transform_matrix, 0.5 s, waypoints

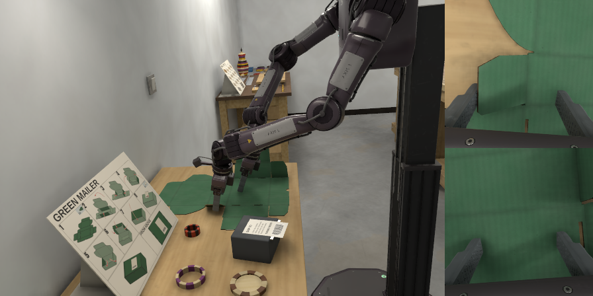R 508 -40 17, 35 0 -94, 0 -100 0, 87. L 571 134 40, 22 -15 -96, -3 -99 15, 88. Base. Camera 301 1274 639, 19 -92 -33, -98 -16 -11
right matrix: 0.938 0.003 0.347 0.508 0.003 -1.000 0.001 -0.040 0.347 0.001 -0.938 0.017; gripper: 0.087
left matrix: 0.974 -0.030 0.224 0.571 0.005 -0.989 -0.151 0.134 0.226 0.148 -0.963 0.040; gripper: 0.088
base: 0.000 0.000 0.000

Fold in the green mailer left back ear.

right matrix: 0.943 0.004 0.334 0.505 0.006 -1.000 -0.004 -0.042 0.334 0.006 -0.943 0.003; gripper: 0.088
left matrix: 0.975 -0.029 0.222 0.573 0.006 -0.988 -0.157 0.095 0.224 0.155 -0.962 0.068; gripper: 0.055
